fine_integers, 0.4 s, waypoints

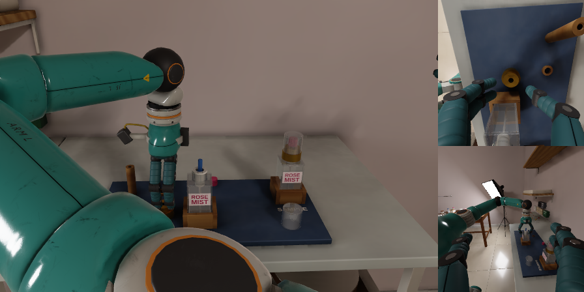R 456 -84 322, -14 99 -7, 99 14 2, 126, tips 0 -75 146, 12 74 147, -12 74 147. L 508 367 66, 0 1 -100, 100 10 0, 48, tips 0 34 146, 12 -32 146, -12 -32 147. Base. Camera -45 196 430, 90 12 -42, 14 -99 2
45604,-8395,32189,-11378,-13427,-10901,12610,0,-7490,14558,1151,7363,14674,-1151,7363,14674,50806,36688,6558,-21053,-23225,-59,4845,0,3361,14597,1151,-3210,14646,-1152,-3178,14660,0,0,0

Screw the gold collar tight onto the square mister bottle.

45607,-8395,32177,-11378,-13425,-10899,12610,0,-7487,14560,1152,7360,14675,-1151,7360,14675,50797,37315,5009,-21039,-23235,-57,4851,0,3331,14592,1152,-3139,14638,-1151,-3155,14649,6,7,-1
